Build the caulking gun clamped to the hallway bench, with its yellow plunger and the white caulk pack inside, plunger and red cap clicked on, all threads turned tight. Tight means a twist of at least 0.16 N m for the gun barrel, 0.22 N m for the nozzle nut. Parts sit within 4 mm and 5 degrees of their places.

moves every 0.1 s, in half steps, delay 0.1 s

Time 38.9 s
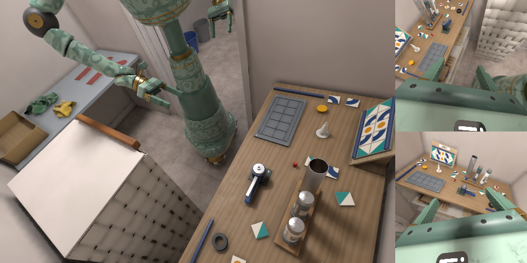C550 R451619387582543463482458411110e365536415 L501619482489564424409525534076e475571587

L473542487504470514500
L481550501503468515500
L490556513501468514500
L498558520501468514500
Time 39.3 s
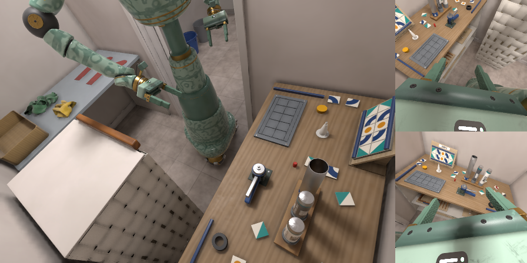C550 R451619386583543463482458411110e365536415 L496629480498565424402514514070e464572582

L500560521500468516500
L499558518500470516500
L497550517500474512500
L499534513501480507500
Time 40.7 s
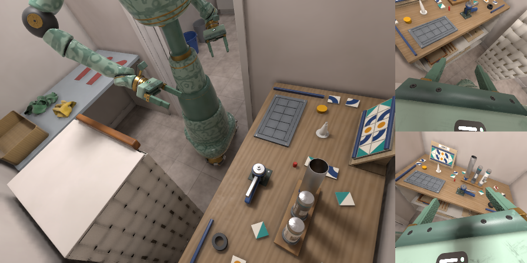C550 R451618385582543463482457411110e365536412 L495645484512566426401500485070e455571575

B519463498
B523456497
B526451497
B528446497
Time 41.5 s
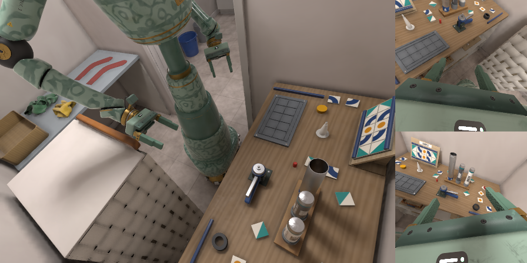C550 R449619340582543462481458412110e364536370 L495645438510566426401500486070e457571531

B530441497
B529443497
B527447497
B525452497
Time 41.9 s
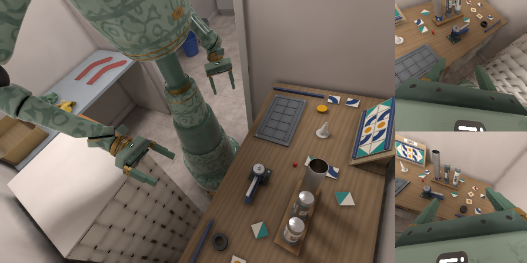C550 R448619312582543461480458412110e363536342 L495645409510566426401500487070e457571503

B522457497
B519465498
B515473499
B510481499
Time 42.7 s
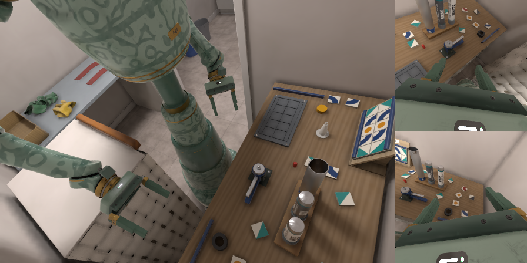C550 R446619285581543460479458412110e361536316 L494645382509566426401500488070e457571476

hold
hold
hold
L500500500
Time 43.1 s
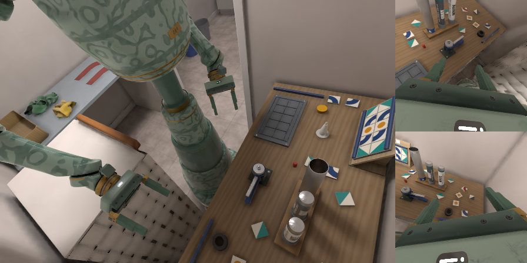C550 R447619285581543460479458412110e361536316 L494645382509566426401500488070e457571476

hold
hold
hold
R505490499506502501495 L507488499500502500500
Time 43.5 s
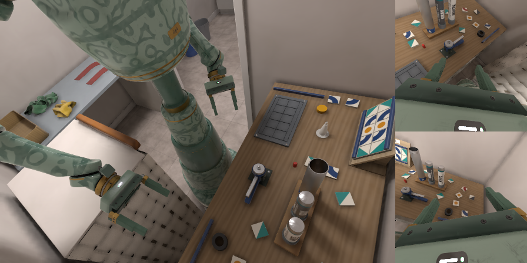C550 R446619285581543460479458412110e361536316 L494645382509566426401500488070e457571476

R513478498513506501484 L515472502500504500500
R527464497523510504500 L529450505500506500500
R539454497530512503485e498468476 L542430508500510500500
R550448496535512504500e520452440 L553412507500512500500
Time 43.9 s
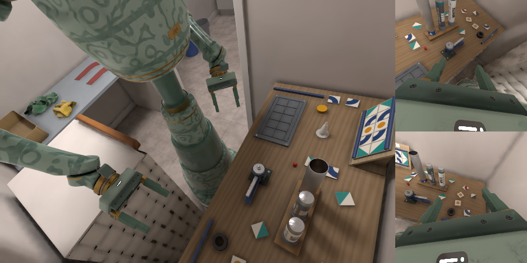C550 R449615285579548461476466409094e360533316 L497639383507566425400500491070e458571478

R556454495535514504492 L557406505500512500500
R559462494534516505500 L557406505500512500500
R555466492533518507500 L557404505500514500500
R543476493526516508500 L552410506499514502500
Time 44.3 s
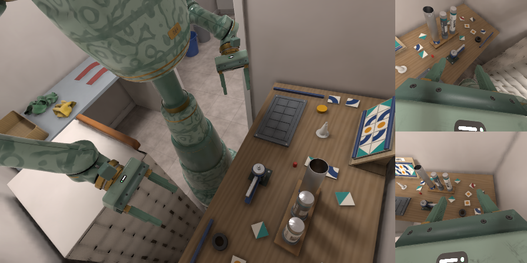C550 R461605284574559467468488406071e368522301 L509620384501567425400500499070e466571482

R530484496518510505500 L547418506497512501500
R514492499511506501500 L534440505498508499500
R503496499504502500500 L521460503500506500500
L509482500
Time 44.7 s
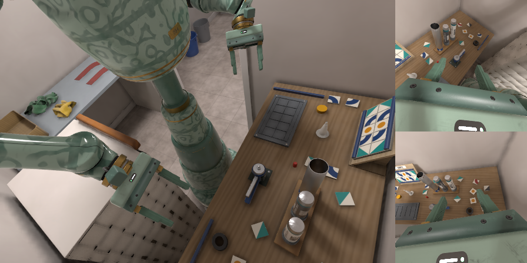C550 R467601283569566470460500408071e375518294 L519603385495566425400500507070e479571485

hold
L500500500
hold
hold
R500504500 L500504500e506502506
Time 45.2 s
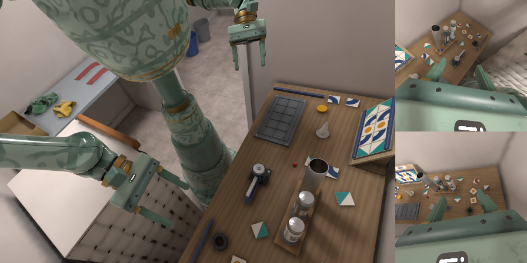C550 R467601283569566470460500408071e375517294 L520601385493566425400500509070e482570485

R500512500e500512500 L500512500e509508508
R502520501e501520498 L500520500e511516509
R502528501e501528498 L500528500e511526509
R500536500e502534497 L500536500e509534508
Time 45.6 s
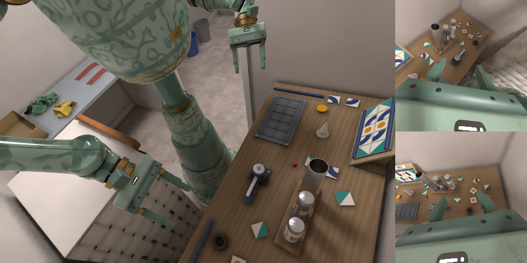C550 R467604283569566470460500408071e375520294 L520604385494566425400500509070e483572486

R499544502e501542498 L499544502e508538507
R500548500e501548503 L500548500e506538506
R500550500e500550504 L500550500e506538506
R500546500e500544500 L499546502e506538506
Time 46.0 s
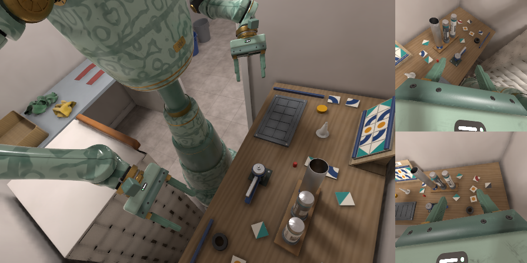C550 R467614283569566470460500408071e375529294 L520614385494566425400500508070e485580487

R499542502e501540498 L499542502e506540506
R500538500e501538498 L500538500e505540503
R500540500e501540498 L500540500e505540503
R500544500e501542498 L500544500e505540503
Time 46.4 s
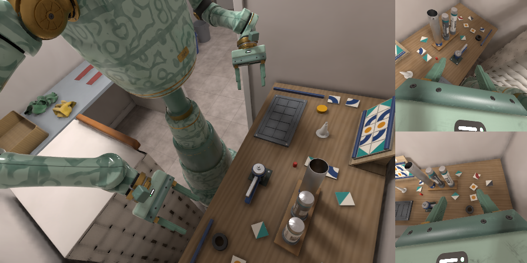C550 R467623283569566470460500408071e376538294 L520623385494566425400500508070e486588488

R500542500e501540498 L500542500e503540502
R500538500e501538498 L500540500e503540502
R500540500e501540498 L500540500e505540503
R499542502e501540498 L500540500e505540503
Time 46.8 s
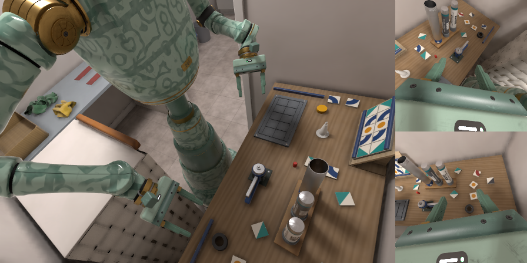C550 R467632283569566470460500408071e376547293 L520632385494566425400500509070e487596489

R499540502e502538497 L501540503e504540505
R500540500e501540498 L499542502e502540504
R500542500e501542498 L500542500e503542502
R500544500e504542498 L500542500e503542502
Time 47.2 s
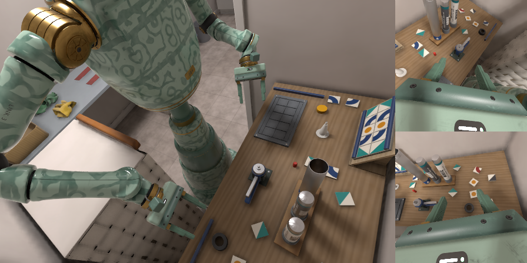C550 R467641283569566470460500408071e376555293 L520642385494566425400500508070e488605489

R500542500e505538496 L500542500e505542503
R500542500e504540498 L500542500e503542502
R500542500e501540498 L500542500e503540502
R500540500e502538497 L499540502e505540503
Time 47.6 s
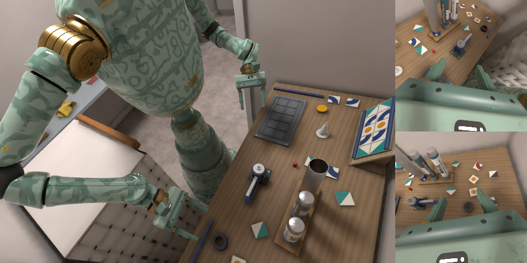C550 R467651283569566470460500408071e377564293 L520650385494566425400500508070e489614490

R500538500e503536495 L500540500e505540503
R499542502e504540498 L500544500e503542502
R499542502e504538498 L500542500e503540502
R500540500e505538496 L499540502e505540503
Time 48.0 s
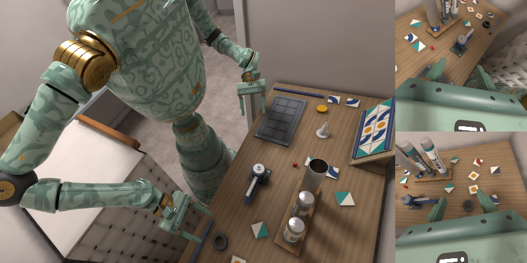C550 R467660283569566470460500408071e377572292 L520660385494566425400500509070e490623490

R500540500e505538496 L500540500e505540503
R500542500e505538496 L500542500e505540503
R500540500e505536496 L500540500e505540503
R500536500e507532492 L500536500e505540503
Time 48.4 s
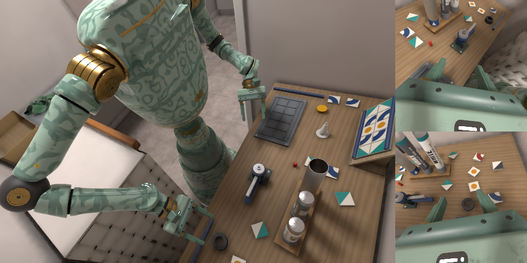C550 R467668283569566470460500408071e378580291 L520668385494566425400500508070e491631491

R500532500e510526490 L500530500e507540504
R500524500e510518490 L500524500e509532505
R501516503e506512494 L500516500e507520504
Re504506498
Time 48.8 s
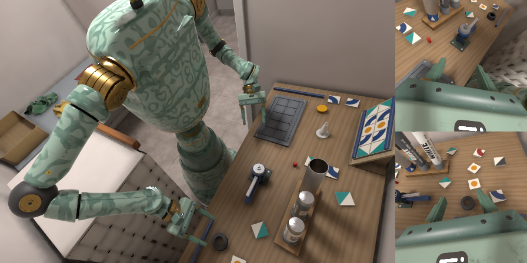C550 R467674283569566470460500408071e380586289 L520674385494566425400500508070e493639491

L499502502
R498500499
hold
hold
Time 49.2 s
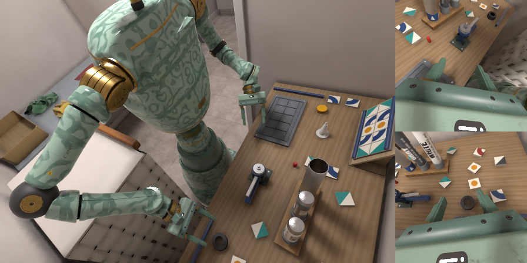C550 R467675283569566470460500408071e381586289 L520675385494566425400500509070e493640492

L513504505500496500500
L530508512498492499500
L556514523498484499500
L580520534500478500500
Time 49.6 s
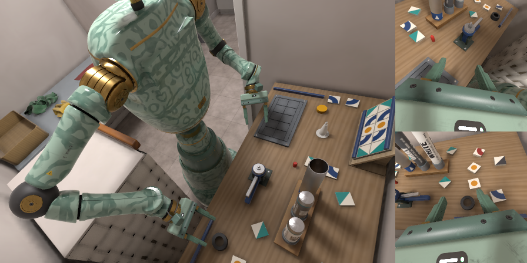C550 R467675283569566470460500408071e381586289 L524676387497566425400500505070e493640492

L595524540499474502500
L601526544497472501500
L603526545498470499500
L603526545501470498500
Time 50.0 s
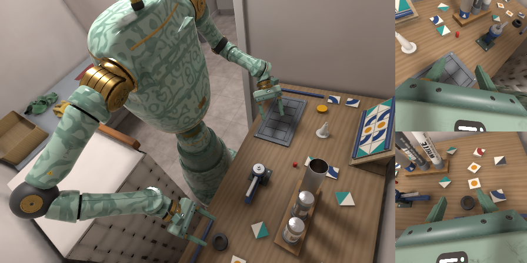C550 R467675283569566470460500408071e381586289 L545681396511565425401499485070e496638495

L606526544500470500500
L606526544500470500500
L605526546500468500500
L603526545499470497500
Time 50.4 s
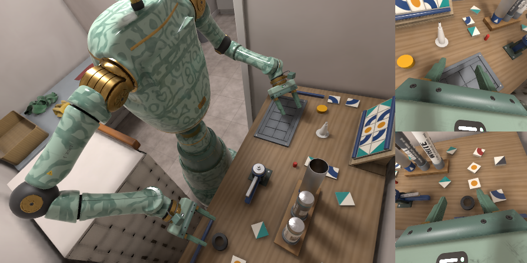C550 R467675283569566470460500408071e381586289 L567686405527565429407499464070e500637493

L603526545499470497500
L604526543500470500500
L598524542500470500500
L588522539500474500500
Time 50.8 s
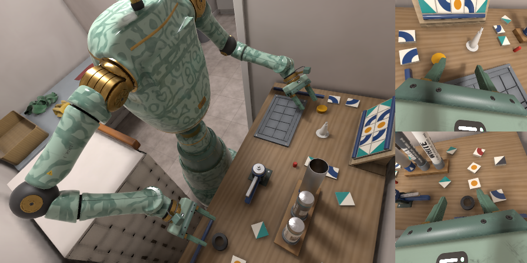C550 R467675283569566470460500408071e381586289 L589692414542564435416499445070e506638487

L567516529501480498500
L543510518501488498500
L518506508501494498500
hold
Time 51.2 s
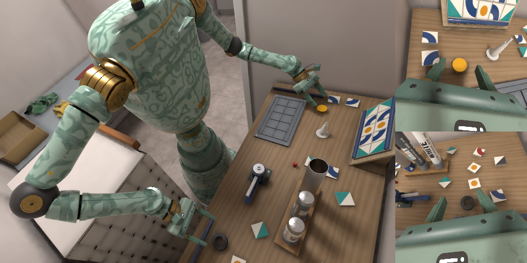C550 R467675283569566470460500408071e381586289 L602695420550563441424500435070e512637482

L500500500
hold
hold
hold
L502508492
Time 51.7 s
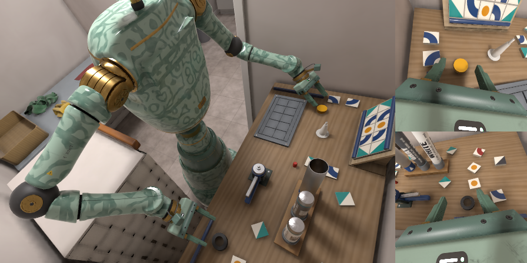C550 R467675283569566470460500408071e381586289 L602695420550563441424500435070e512637481

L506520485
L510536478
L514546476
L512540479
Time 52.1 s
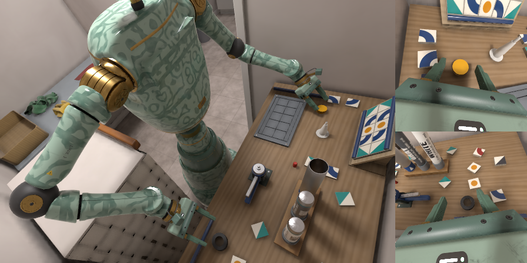C550 R467675283569566470460500408071e381586289 L603700417550563441424500435070e514637476

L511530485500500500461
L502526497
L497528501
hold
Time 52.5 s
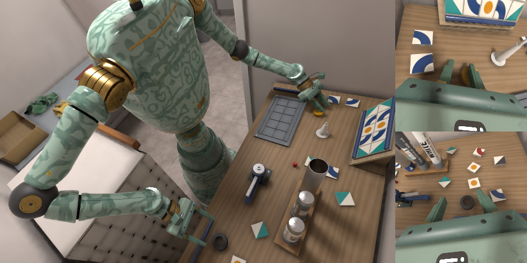C550 R467675283569566470460500408071e381586289 L606703413551561440424499435031e518636468

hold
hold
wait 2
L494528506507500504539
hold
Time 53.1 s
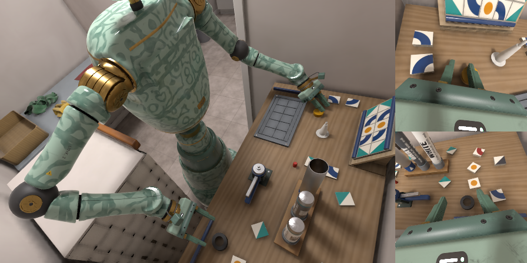C550 R467675283569566470460500408071e381586289 L606703413551561439424499434031e518636468

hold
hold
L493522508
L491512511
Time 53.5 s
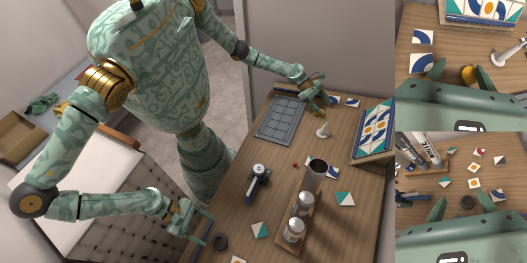C550 R467675283569566470460500408071e381586289 L606703413551561439425497434070e518636468

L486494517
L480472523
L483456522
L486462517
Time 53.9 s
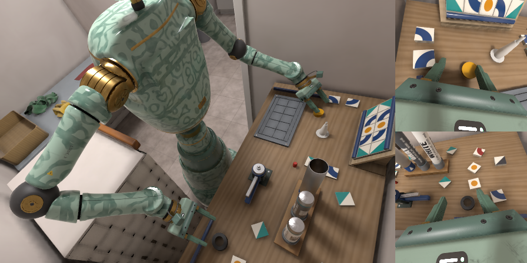C550 R468675283569566470460500408071e381586289 L603700416550563441425498434070e515637475

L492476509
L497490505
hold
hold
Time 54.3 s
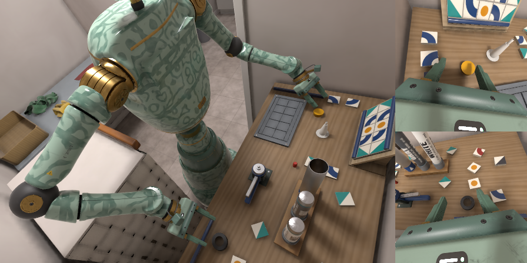C550 R467675283569566470460500408071e381586289 L601695419550564441424499434070e512637481

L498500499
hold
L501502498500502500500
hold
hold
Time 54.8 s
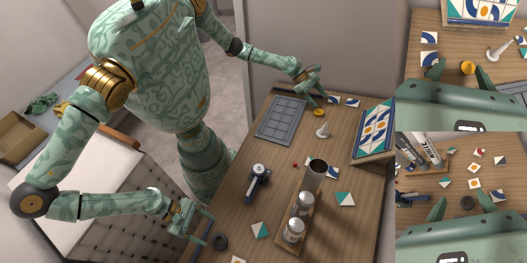C550 R467675283569566470460500408071e381586289 L601695419550564441424499435070e512637481

hold
L500500500
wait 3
L489500491500504500500
L479502484500506500500
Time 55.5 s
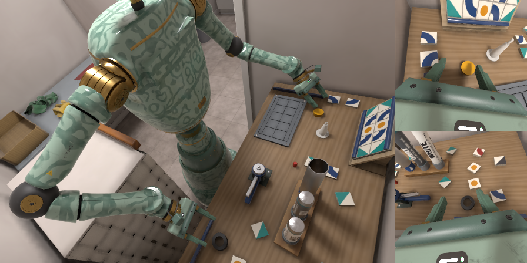C550 R467675283569566470460500408071e381586289 L602695418550564441424499435070e513637480

L473502478502506501500
L477502480502506501500
L485502487
hold
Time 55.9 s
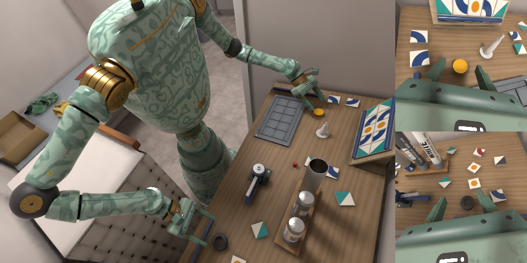C550 R467675283569566470460500408071e381586289 L597696414547564439421500439070e511638480

hold
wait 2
L504508498
L508520493
L512534486
